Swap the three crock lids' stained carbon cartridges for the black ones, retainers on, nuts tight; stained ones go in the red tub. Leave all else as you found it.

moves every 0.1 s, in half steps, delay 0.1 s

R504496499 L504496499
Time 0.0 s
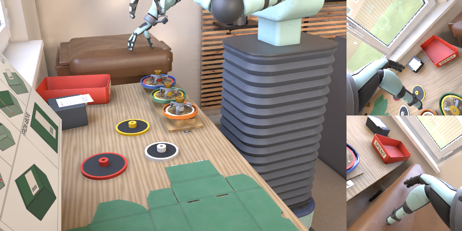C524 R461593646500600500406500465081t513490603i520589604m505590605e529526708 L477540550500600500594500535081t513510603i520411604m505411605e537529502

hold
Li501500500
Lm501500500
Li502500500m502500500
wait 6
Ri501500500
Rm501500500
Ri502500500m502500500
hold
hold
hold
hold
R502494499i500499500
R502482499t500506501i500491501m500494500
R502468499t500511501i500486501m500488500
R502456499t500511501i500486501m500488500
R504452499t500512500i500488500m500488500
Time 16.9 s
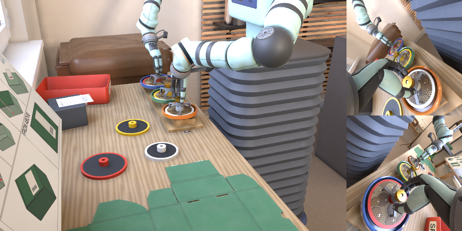C524 R480605596500600501519501402037t513514604i520564605m505564605e491512669 L502605522499600500524500403037t513486604i520436605m505436605e555544448

R506496498500532500500 L503498501500534500500
R507496497499528498500 L502496499500532500500
R504496499498530501500 L503496501500530500500
R503498501499534503500 L503498501500534500500
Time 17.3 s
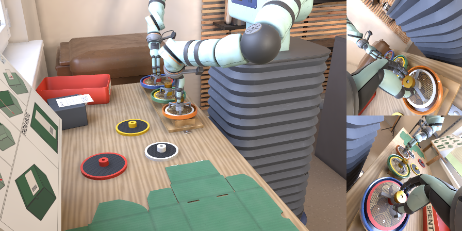C524 R481605596501600500491501400037t513514604i520564605m505564605e492510670 L502604522499600501494501400037t513486604i520436605m505436605e549543450

R503500501500556500500 L503498501497556499500
R500498500500582500500 L502498499498580501500
R498496501501596502500 L502498499500592500500
R500496500499598503500 L500498500498596501500
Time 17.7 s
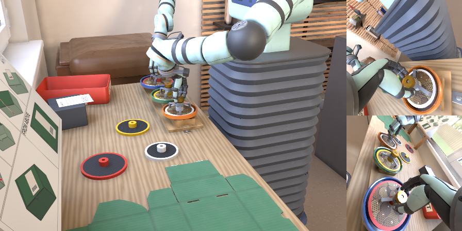C524 R481605596501600501450501413037t513514604i520564605m505564605e503525680 L502605522499600501453500412037t513486604i520436605m505436605e541542456

R499498498499598503500 L502496499498598501500
R501498497501596502500t500502500i500498500m500498500e520598461 L502496499498596501500t500498500i500502500m500502500
R504498499501588502500t500505500i500495500m500495500 L502498499498586501500t500495500i500504500m500505500
R506498498501576502500 L502498499498574501500i500504500
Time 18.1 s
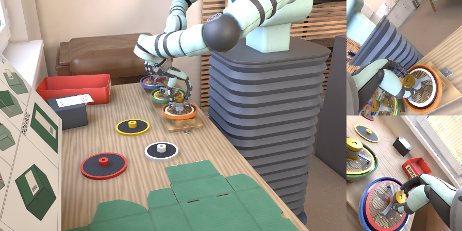C524 R480604596501600499405500470037t513515604i520564605m505564605e511545676 L502604522499600501406500467037t513485604i520436605m505436605e528539468

R505498496503554501500t500504500i500495500m500495500 L502498499498554501500t500496500i500504500m500505500
R505498496503530501500t500499500i500496500m500495500e509540467 L502496499498530501500t500496500i500499500m500505500
R505498496502514499500i500495500m500495500 L502498499498514501500t500496500m500505500
Ri500495500m500495500 Lt500496500i500499500m500501500
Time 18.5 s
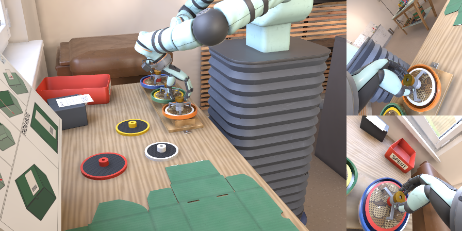C524 R480604596499600499401499513028t512517604i520558605m505558605e515560668 L502604522500600500400500508027t513480605i520439605m505442605e523538475

Ri500495500m500495500 Lt500496500m500499500
Rt501508499i500498499m500497499 Lt500498499i500501500m500503499
Rt502516497i499494498m500494497 Lt501490497i499506499m500508497
R504498499500496500500t502523494i498491497m500492496 L503498497500498500500t501489497i499507499m500509497
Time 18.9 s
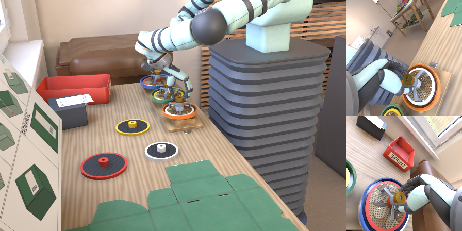C524 R480604596500600500401500515026t512516604i520555606m505554606e515560667 L502604522500600500401500510025t513478605i520438605m505442606e523538475

R501498497500480500500m499491496 L503498497500480500500t501488497m500509497
R501498497500458500500t502516496m499492497 L502496499500456500500t501487496i499506499
R501498497500432500500t502514497i499492498 L502496499502430499500t502484495i499507499m499508497
R502498499500408500500t501516496i499490497m500492497 L501498497503410501500t502487496i499506499
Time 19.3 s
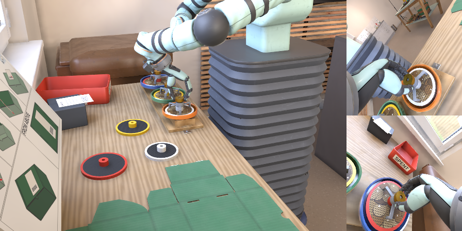C524 R481605596500600500400500498022t513519604i519555605m505554605e513555671 L502604522500600500400500494022t513477604i520440605m506444605e524538473

R504496499500398500500t501519495m500491497e472390545 L503498497501400502500t502485495i499507498
R504498499500398500500t501521494i499488496m500491496 L504496499500398500500t502483495i499508498m500508497
R504498500499398498500 L504496499502398499500t503480494i499509498m500509497
R504498500499400498500t500521494 L504498500502400499500t503480493i499508498m500508497
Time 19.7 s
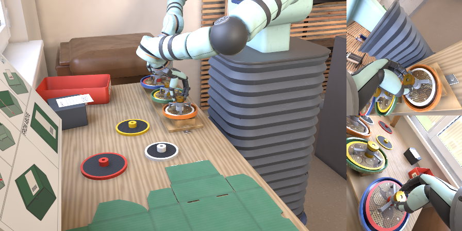C524 R481605595500600501427500431022t513519604i520555605m505553605e507533680 L502604522500600499430499428021t512477604i520441605m505445605e535541461

R501498502500424500500 L504496500502424499500
R501496502500454500500 L505496502503452501500
R501496504499466498500e457446465 L506498504501464502500
R503498503499466498500t501518495i498490497m500492497 L504496505500468500500
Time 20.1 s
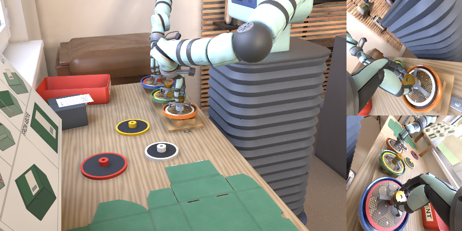C524 R481604595499600500476500403022t512520604i520555605m505553604e498518676 L502604522500600500481500402021t512477604i520441605m505446605e546542452

R504498500499466498500t501520495i498489497m500491497e449440442 L504496505502468499500
R501498502503468501500t501514497i499492498m500494498 L504496505503468501500
R499500503503454503500t501516496i499491497e496516495 L506498504500454500500
R503498503502430499500t500517495i499489496m500492497 L506498504500430500500
